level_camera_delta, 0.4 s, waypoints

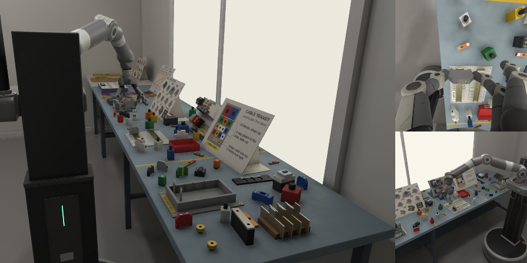R -398 430 1981, 5 100 2, 93 -6 36, 49, tips 0 -38 175, 30 95 176, 0 34 177, -30 95 176. Base. Camera 608, 1 29 96, 100 -3 0

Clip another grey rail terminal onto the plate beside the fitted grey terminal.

R500500500500500500485t500529491i500500500m500457483r500500500 B441500500
